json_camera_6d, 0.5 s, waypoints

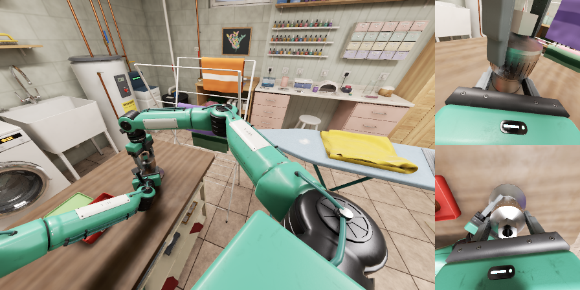R -342 75 697, 0 82 58, 30 -55 78, 73. L -345 127 739, -30 -37 88, 95 -18 25, 61. Base. Camera 579, 0 -81 -58
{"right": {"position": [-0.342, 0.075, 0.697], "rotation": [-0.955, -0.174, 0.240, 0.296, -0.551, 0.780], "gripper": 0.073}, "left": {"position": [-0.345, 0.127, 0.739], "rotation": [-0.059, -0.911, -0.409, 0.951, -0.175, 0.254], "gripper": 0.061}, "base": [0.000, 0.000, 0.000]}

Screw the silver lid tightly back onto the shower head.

{"right": {"position": [-0.342, 0.077, 0.699], "rotation": [-0.521, -0.494, 0.696, 0.854, -0.298, 0.427], "gripper": 0.060}, "left": {"position": [-0.345, 0.127, 0.739], "rotation": [-0.059, -0.910, -0.410, 0.951, -0.175, 0.253], "gripper": 0.048}, "base": [0.000, 0.000, 0.000]}
